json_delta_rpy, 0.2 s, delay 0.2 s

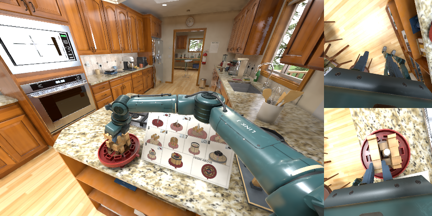R 557 57 150, 25 28 -93, 75 -66 0, 21. L 377 424 270, -1 1 -100, 15 -99 -2, 52. Base. Camera 116 -28 526, 83 -28 -48, -31 -95 0

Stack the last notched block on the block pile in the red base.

{"right": {"position": {"x": 0.1, "y": -0.1, "z": -8.2}, "grip": 0.10}}
